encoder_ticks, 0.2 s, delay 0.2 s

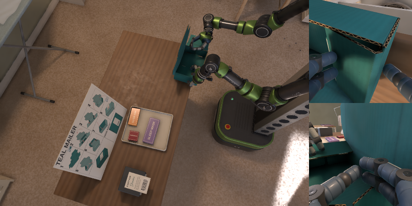R joints 12 18 58 81 -109 -19, 604 -93 82, 52 85 -1, 85 -52 9, 0, tips 0 -7 144, 12 7 146, -12 8 147. L joints -12 8 105 -18 -96 -76, 574 99 66, 34 -43 -84, 9 90 -43, 60, tips 0 39 146, 12 -39 147, -12 -38 147. Torso joints 631. Base. Camera 602 767 1197, 11 -36 -93, -96 -27 -1
2184,2256,2708,2970,810,1827,0,0,-7,144,12,7,146,-12,8,147,1909,2139,3237,1841,952,1183,60,0,39,146,12,-39,147,-12,-38,147,631,0,0,2048

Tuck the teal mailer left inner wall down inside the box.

2184,2260,2691,2968,812,1822,0,0,-8,145,12,8,147,-12,8,146,1896,2145,3229,1816,948,1182,60,0,39,146,12,-38,147,-12,-38,147,630,0,0,2048
